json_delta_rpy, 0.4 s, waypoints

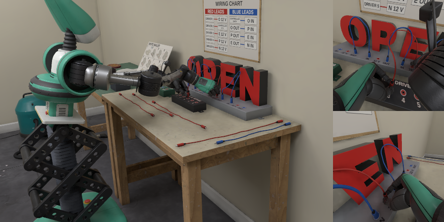R 778 -188 74, 67 22 -71, 32 -95 2, 1, tips 15 35 125, 16 57 126, 7 44 64, -10 42 57, -21 41 52. L 653 -87 67, 33 -61 -72, -88 -47 0, 1, tips 14 -35 124, 16 -57 127, 7 -45 65, -10 -42 58, -22 -41 52. Base. Camera -256 -1699 578, 41 86 -31, 89 -45 -6

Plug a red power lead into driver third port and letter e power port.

{"right": {"position": {"x": -0.1, "y": -0.4, "z": -6.0}, "rotation": {"roll": -0.1, "pitch": 0.1, "yaw": -0.1}, "grip": 0.00, "thumb": {"thumb_x": 0.6, "thumb_y": 12.5, "thumb_z": -4.0}, "index": {"index_x": 2.0, "index_y": -11.1, "index_z": -3.5}, "middle": {"middle_x": 0.0, "middle_y": 1.0, "middle_z": -0.4}, "ring": {"ring_x": -0.1, "ring_y": 0.0, "ring_z": 0.0}, "little": {"little_x": 0.4, "little_y": -0.1, "little_z": -0.3}}, "left": {"position": {"x": 0.0, "y": -0.1, "z": -6.0}, "rotation": {"roll": -0.2, "pitch": 0.7, "yaw": 0.0}, "thumb": {"thumb_x": 1.4, "thumb_y": -11.1, "thumb_z": -3.0}, "index": {"index_x": 2.0, "index_y": 11.5, "index_z": -4.0}, "middle": {"middle_x": 0.0, "middle_y": 0.0, "middle_z": 0.1}, "ring": {"ring_x": -0.1, "ring_y": 0.0, "ring_z": 0.0}, "little": {"little_x": 1.1, "little_y": 0.3, "little_z": -0.4}}, "base": {"forward": 0.1, "left": 0.5, "turn_left": 0.0}}
